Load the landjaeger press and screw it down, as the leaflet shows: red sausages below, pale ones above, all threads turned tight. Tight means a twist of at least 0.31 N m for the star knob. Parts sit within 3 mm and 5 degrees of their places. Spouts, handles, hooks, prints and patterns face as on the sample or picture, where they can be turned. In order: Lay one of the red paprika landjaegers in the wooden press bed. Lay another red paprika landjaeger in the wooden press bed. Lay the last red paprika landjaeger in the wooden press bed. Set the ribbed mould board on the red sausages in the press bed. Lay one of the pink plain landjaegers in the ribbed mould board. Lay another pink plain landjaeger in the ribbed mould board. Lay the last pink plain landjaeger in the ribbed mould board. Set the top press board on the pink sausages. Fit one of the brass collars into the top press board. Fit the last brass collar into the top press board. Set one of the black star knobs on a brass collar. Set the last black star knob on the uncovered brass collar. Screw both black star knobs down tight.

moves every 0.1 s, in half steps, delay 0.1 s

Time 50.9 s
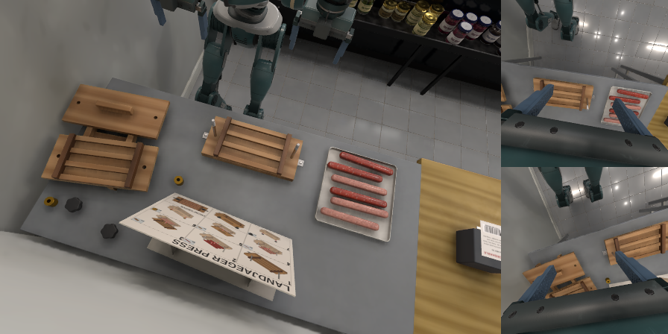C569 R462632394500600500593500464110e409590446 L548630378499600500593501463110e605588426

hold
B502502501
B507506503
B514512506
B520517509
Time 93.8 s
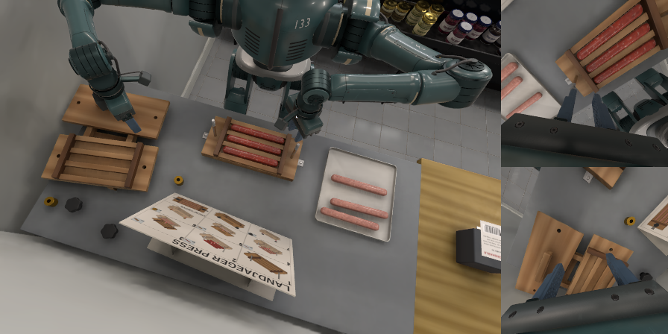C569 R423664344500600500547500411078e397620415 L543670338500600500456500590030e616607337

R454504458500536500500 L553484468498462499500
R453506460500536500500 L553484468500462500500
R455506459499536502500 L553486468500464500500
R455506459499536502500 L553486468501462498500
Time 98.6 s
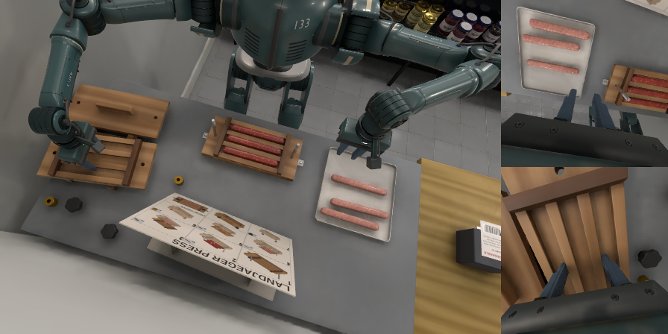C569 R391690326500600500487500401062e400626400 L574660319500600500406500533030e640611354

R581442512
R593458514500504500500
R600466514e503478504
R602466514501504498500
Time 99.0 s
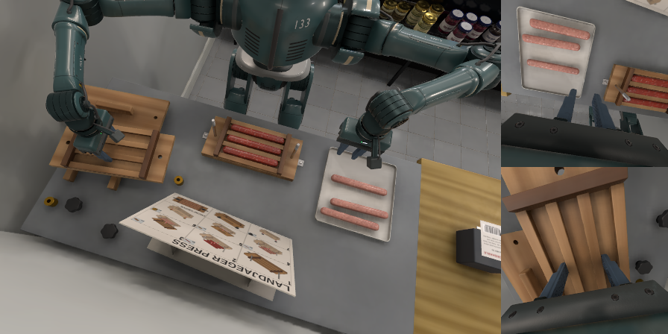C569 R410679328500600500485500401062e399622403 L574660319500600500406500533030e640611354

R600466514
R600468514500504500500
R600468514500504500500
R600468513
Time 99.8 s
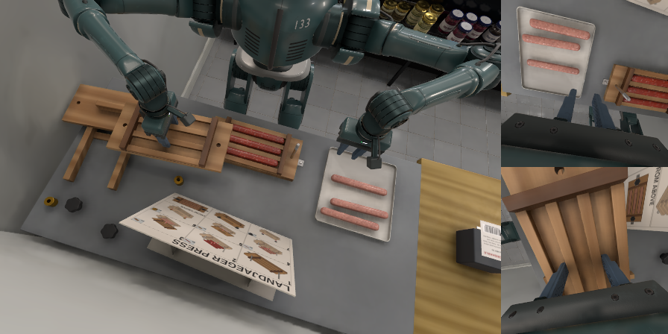C569 R454667335500600500479500402062e405611394 L574660319500600500406500533030e640611354

R602494514
R604496514501502498500e547474447
R602496514501504498500e555472446
R602496514500504500500e559474446
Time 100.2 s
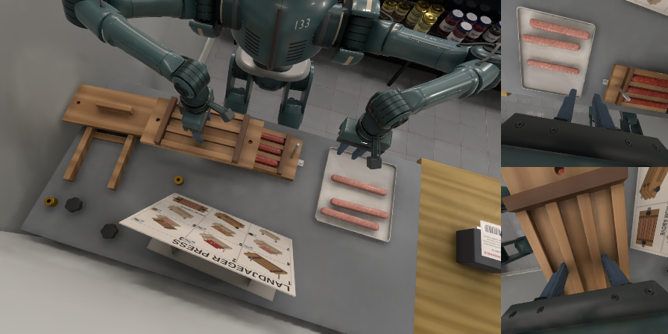C569 R477666338500600500476500403062e414606383 L574660319500600500406500533030e640611354

R602496514500504500500e565476447
R602496514e571478450
R600496513499502497500e575480454
R592502511498504499500
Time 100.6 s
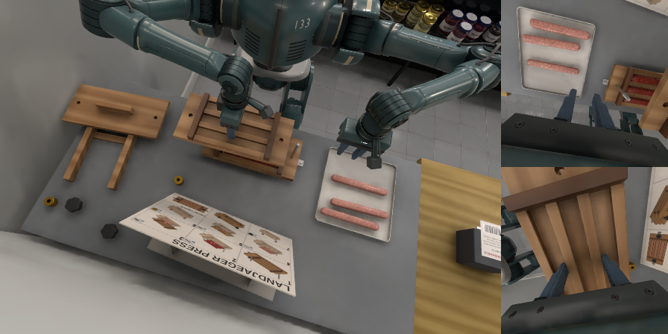C569 R500666341500600500473500404062e429600371 L574660319500600500406500533030e640611354

R563516508
R533526505
R513520502501500498500
hold
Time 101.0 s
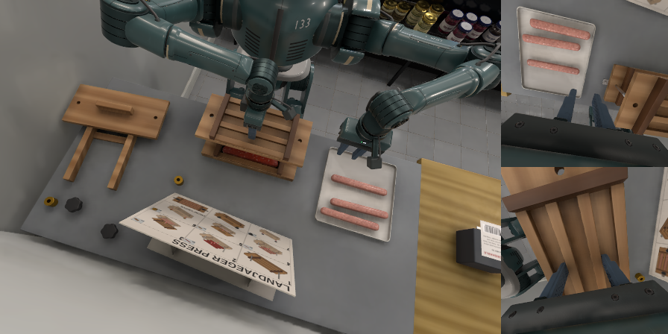C569 R513670343500600500472500404062e441599364 L574660319500600500406500533030e640611354

hold
hold
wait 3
R497504501
R497512501
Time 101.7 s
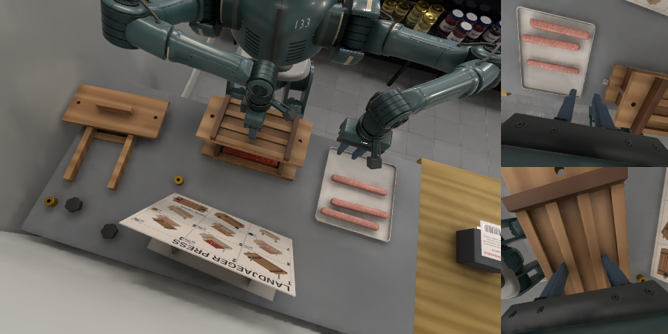C569 R513671343500600500472500404062e441600364 L574660319500600500406500533030e640611354

R498514499
R501510498
R500504500
R500500500
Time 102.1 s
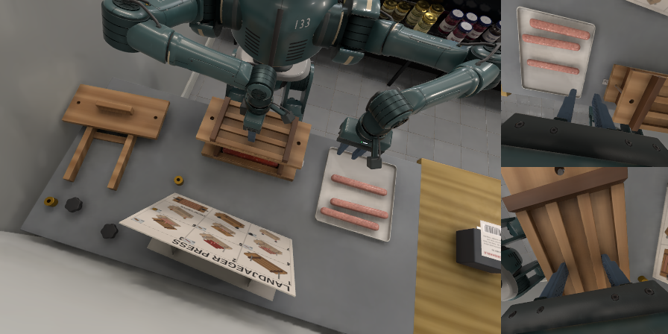C569 R512674343500600500471500404062e441601363 L574660319500600500406500533030e640611354

hold
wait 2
R500516500500498500500
R502534501
R502534501
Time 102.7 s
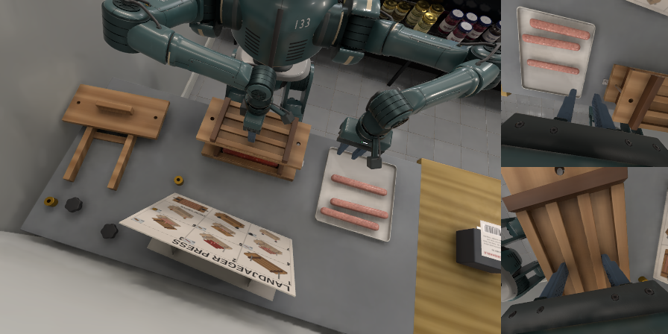C569 R512675343500600500472500404062e441602362 L574660319500600500406500533030e640611354

R500524500
hold
R500502500
R500498500
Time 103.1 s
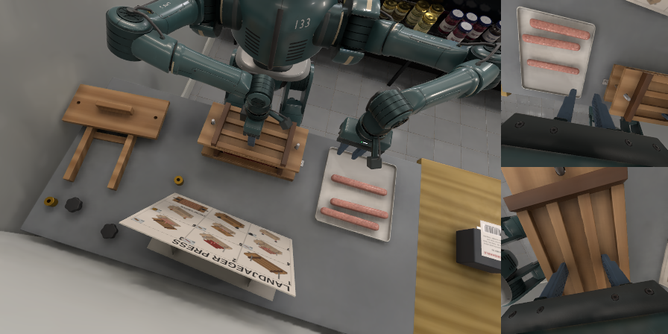C569 R512681343500600500472500404062e442605361 L574660319500600500406500533030e640611354

hold
hold
R500518500
R500538500
R497546501e509516491
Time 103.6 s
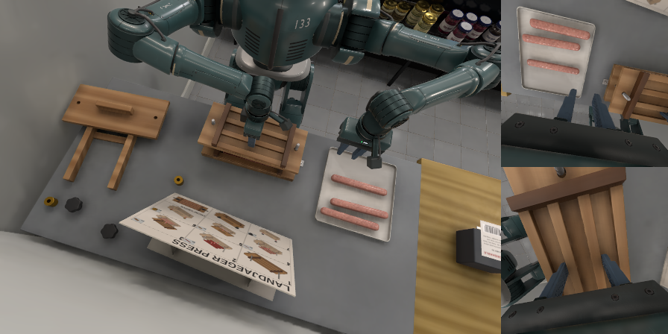C569 R513684343500600500472500404062e442606360 L574660319500600500406500533030e640611354

R497542501
R497528501
R500520500
R500510500
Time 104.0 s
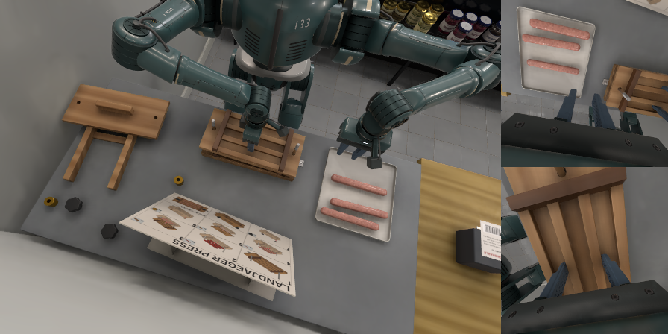C569 R512692343501600500472500404062e443609359 L574660319500600500406500533030e640611354

hold
hold
R500500500502500501516
hold
hold
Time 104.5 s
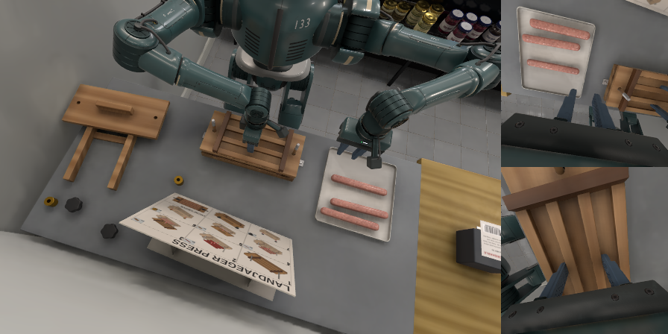C569 R513693343501600500472500404062e443610358 L574660319500600500406500533030e640611354

hold
hold
hold
hold
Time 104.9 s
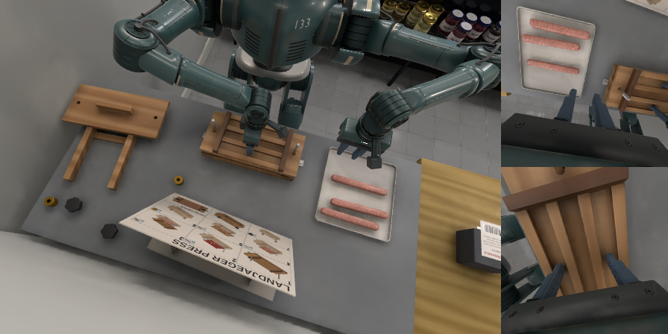C569 R513693343501600500472500404078e443610358 L574660319500600500406500533030e640611354

hold
R497470501500502500500 L505504498500510500500
R490442502500506500500 L508508497500520500500
R472438507500518500500 L511512496500528500500
R455448511500530500500 L513514495500534500500
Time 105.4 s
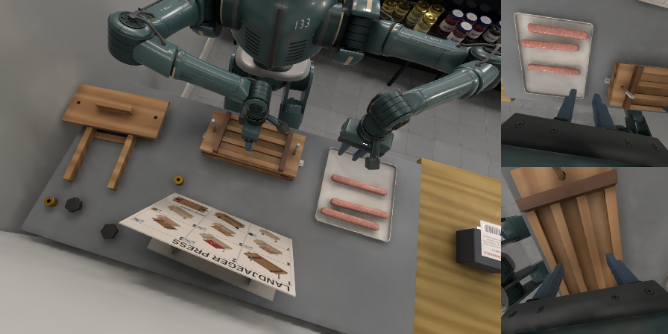C569 R510684344500600500466500406078e439605362 L576662318500600500411500545030e641613354

R446464512500536500500 L513514495500536500500
R444476511501538503500 L513514495500536500500
R446482512502538501500 L513514495500534500500e509504509
R446484512500538500500 L513514495500536500500
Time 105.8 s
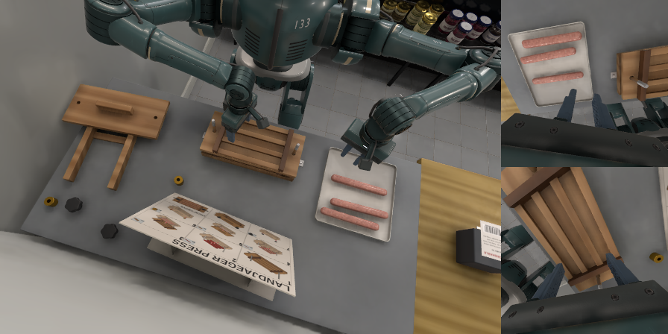C569 R499678346500600500444500417078e431602368 L578665318500600500424500565030e643615355

R444484511500538500500e458486546 L513514495500536500500
R444482511502538501500 L516514494500536500500
R446482512502536501500 L516514494500536500500
R446482512499538502500 L513514495500536500500
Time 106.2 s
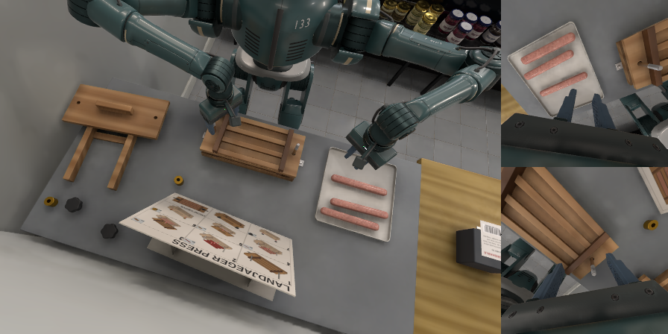C569 R487674348501600500422501437078e421600378 L582668316500600500445500584030e645617357

R446484512499538502500 L513514495500534500500
R446482512500536500500 L513514495500536500500
R446482512500536500500 L513516495502536501500
R444484511502538501500 L513516495500536500500
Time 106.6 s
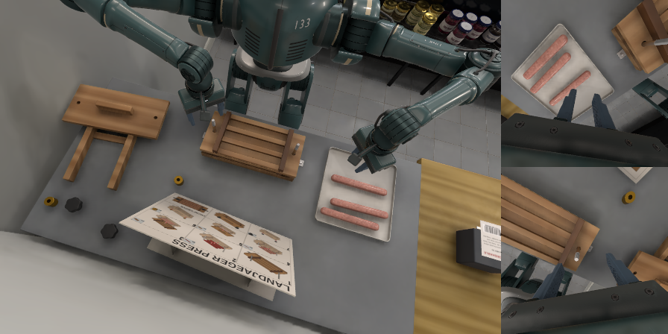C569 R474670351501600500407501462078e412601390 L584671315500600500470500595030e646619358

R445484509502538501500 L515514496500536500500
R446482512500538500500e478506551 L513514495500536500500
R446482512499536502500 L513514495500536500500
R446482512501536503500 L515514496500534500500
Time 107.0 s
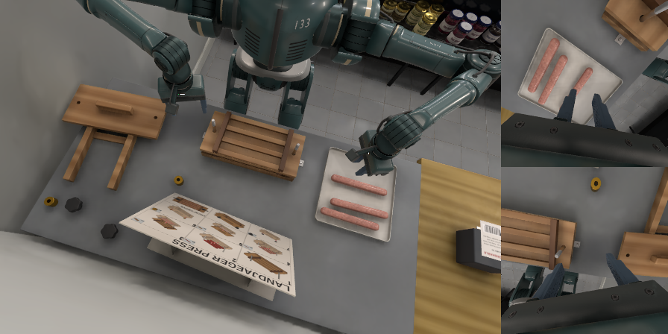C569 R462666353501600500400501491078e406603401 L588675314500600500498500600030e648622359

R446484510502536501500 L513514495500534500500
R449484509500534500500 L512514494500532500500
R458488509500528500500 L511510496500526500500e504498506
R470490508500520500500 L508508497500520500500
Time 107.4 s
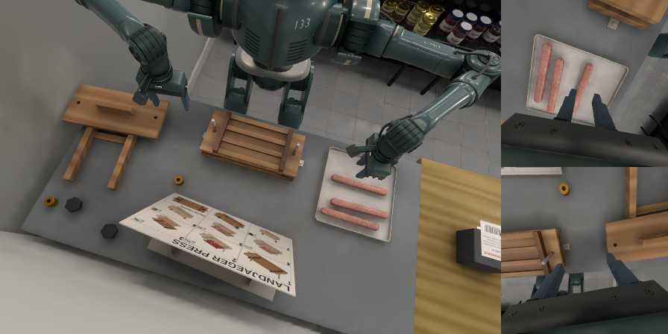C569 R450662355500600500402500517078e401607412 L590678313499600500523500597030e649624360

R485496504502512501500
R496498500 L501500498500502500500
hold
L500500500
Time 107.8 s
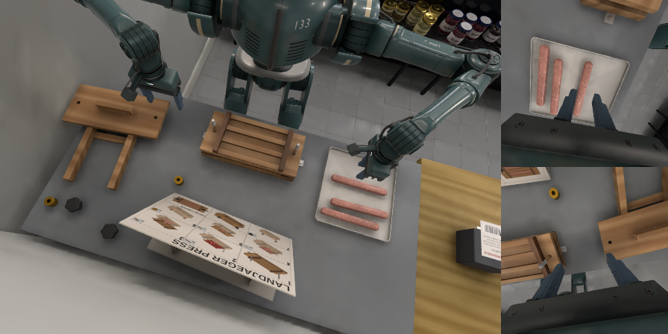C569 R447661356500600501403500525078e400609415 L591678313499600501529500596030e649623361

hold
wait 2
L515518496
L530540492
L537554491
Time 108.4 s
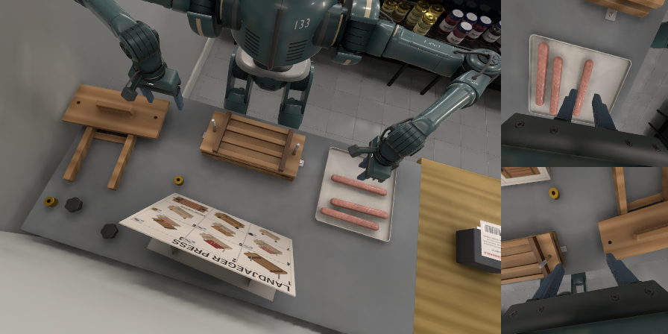C569 R447661356500600501403500525078e400609415 L593681312500600500529500596030e650624362

L538560490
L530556492
L520548494
L511544496
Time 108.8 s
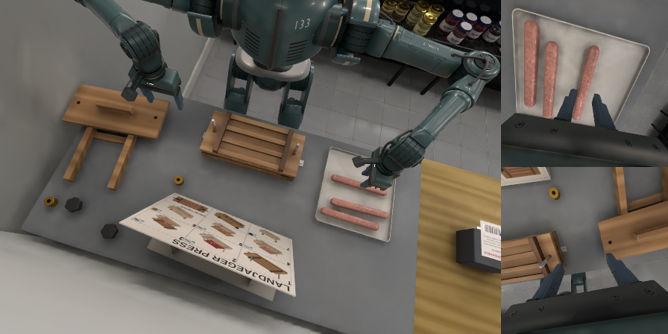C569 R447661356500600501403500525078e400609415 L601693310499600501529500596030e652628364

L505544498499500502500
L502540501
L500536500
L498520499
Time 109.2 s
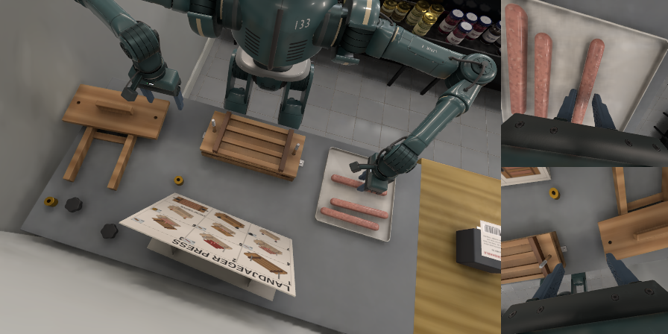C569 R447661356500600501403500525078e400609415 L602703310499600500529500596030e652630364

L500506500
hold
hold
hold
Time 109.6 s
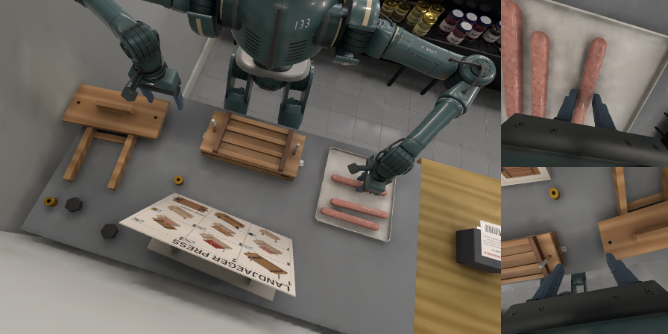C569 R447661356500600501403500525078e400609415 L602705310499600500529500596030e652631364

L500500500500500500497
hold
hold
L500500500500500500497
hold
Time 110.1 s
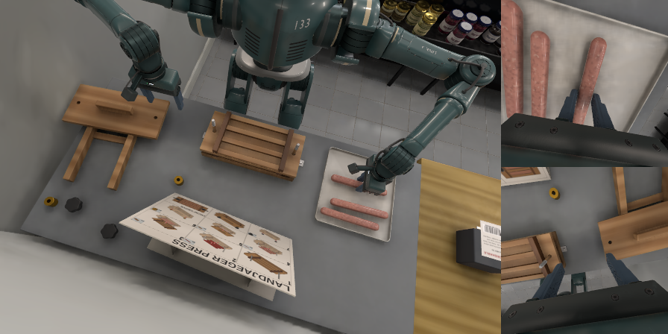C569 R447661356500600501403500525078e400609415 L602705310499600500529500596024e652631364

L500500500500500500497
hold
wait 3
L499472502
L495442502
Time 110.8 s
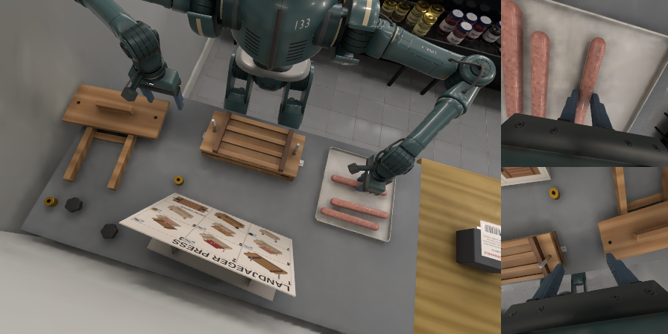C569 R447661356500600501403500525078e400609415 L602705310499600500529500596023e652631364

L475424506e498476499
L453422511
L433430515
L420440519
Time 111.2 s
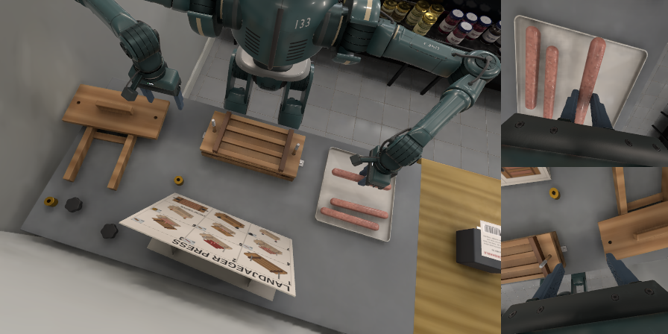C569 R447661356500600501403500525078e400608415 L596690311499600500529500596023e651627363

L416446522
L414446521
L414448521e449460453
L412454522e444454455
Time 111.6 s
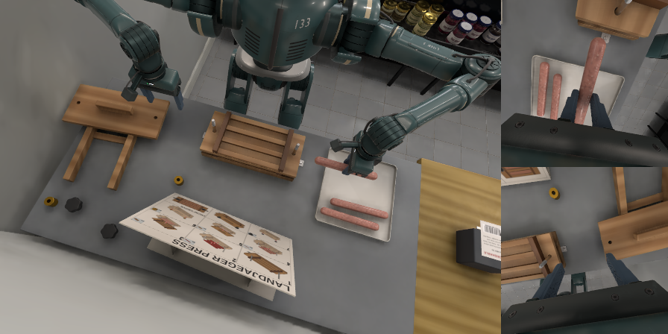C569 R447661356500600501403500525078e400608415 L578677316499600500529500596023e644621354

L407464522500500500500
L405474523
L402486524
L402494524
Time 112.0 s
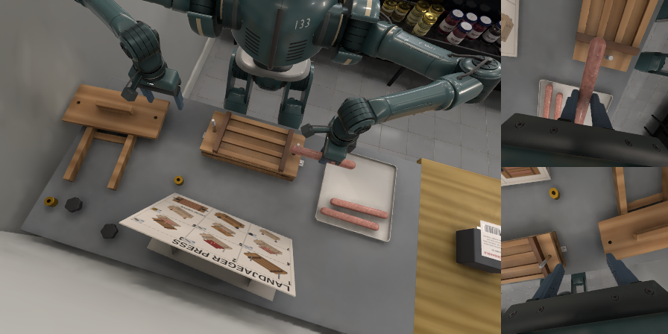C569 R447661356500600501403500525078e400609415 L555668322500600500529500596023e625610341

L400496523e412474462
L400496523e406474468
L400496523500500500500e407482473
L402496524e404488478
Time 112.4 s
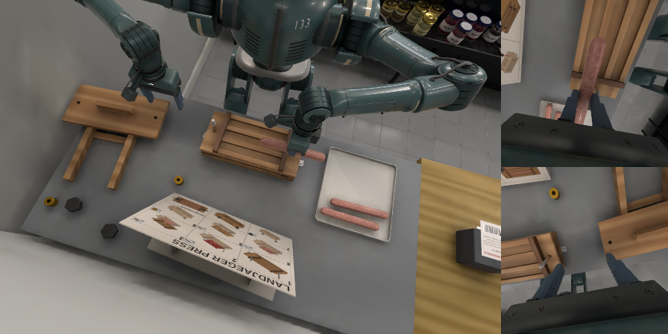C569 R447661356500600501403500525078e400609415 L536667326500600501529500596023e610606335

L405500523e408490485
L410506521
L435518515
L463526509
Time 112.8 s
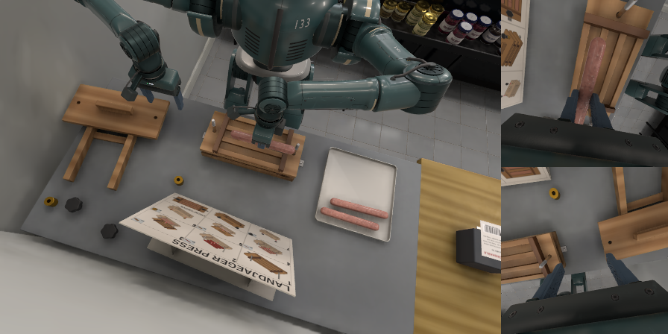C569 R447661356500600501403500525078e400609415 L514668332500600501529499596023e589604331

L485518504
R500500500
hold
hold
